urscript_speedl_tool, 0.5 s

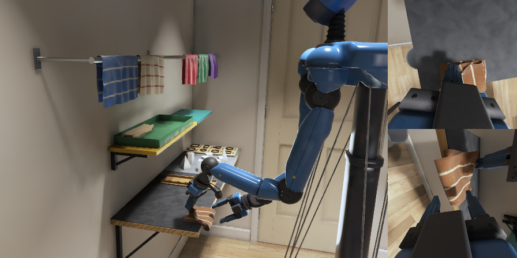R 121 691 1397, -83 50 23, -48 -87 13, 65. L -9 650 1378, -37 90 24, 55 0 83, 2. Base. Camera 1468, 0 22 98, 100 -2 0

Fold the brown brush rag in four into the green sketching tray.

speedl(in_tool([0.000, 0.000, 0.001, 0.00, 0.00, 0.00]), a=5) # right
rq_move(80) # right
speedl(in_tool([0.007, -0.006, 0.022, 0.01, 0.00, -0.02]), a=5) # left
rq_move(255) # left
set_base([0.000, 0.000, 0.000])
